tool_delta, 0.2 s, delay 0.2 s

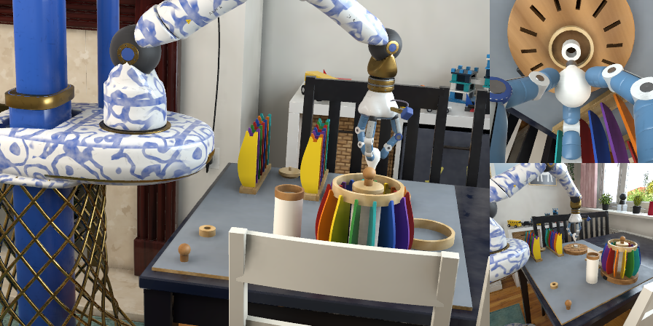R 321 513 1787, -1 100 1, -100 -1 -8, 29, tips 0 -21 146, 20 12 146, -20 12 146. Base. Camera 640, 1 29 96, 100 -4 0

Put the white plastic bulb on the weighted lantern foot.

R504498506501500500485t500512495i485491493m516491493 B500500500
